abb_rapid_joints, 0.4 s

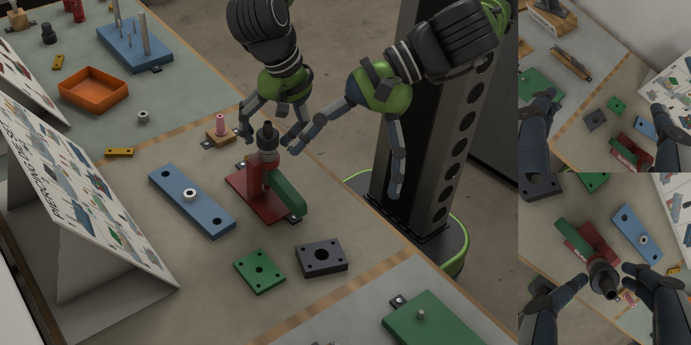R joints -37 46 39 25 -94 72, 581 169 143, 19 -14 -97, 79 -57 24, 47, tips 0 -32 145, 12 32 147, -12 32 147. L joints 27 6 109 48 -73 87, 612 391 252, 61 20 -77, 51 -84 19, 126, tips 0 75 145, 12 -74 147, -12 -74 147. Torso joints 830. Base. Camera 1070 819 823, -43 -59 -69, -81 59 0
T_ROB_R: MoveAbsJ [-36.6,46.5,39.4,25.0,-94.0,72.4], vmax, fine, tool0;
T_ROB_R: g_MoveTo 46.6;
T_ROB_R: Set_thumb [0.0,-32.0,145.4];
T_ROB_R: Set_index [11.5,31.8,146.7];
T_ROB_R: Set_middle [-11.5,31.6,146.8];
T_ROB_L: MoveAbsJ [27.3,5.5,109.2,48.0,-73.2,86.7], vmax, fine, tool0;
T_ROB_L: g_MoveTo 126.1;
T_ROB_L: Set_thumb [0.0,75.2,145.4];
T_ROB_L: Set_index [11.5,-74.1,146.5];
T_ROB_L: Set_middle [-11.5,-74.1,146.5];
Set_torso [829.6];
Set_base [0.0,0.0,0.0];

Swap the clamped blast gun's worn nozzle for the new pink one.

T_ROB_R: MoveAbsJ [-36.7,41.9,47.9,21.3,-72.8,126.2], vmax, fine, tool0;
T_ROB_R: g_MoveTo 34.4;
T_ROB_R: Set_thumb [0.0,-26.0,145.4];
T_ROB_R: Set_index [11.5,25.0,146.8];
T_ROB_R: Set_middle [-11.5,26.6,146.8];
Set_base [0.0,0.1,0.0];
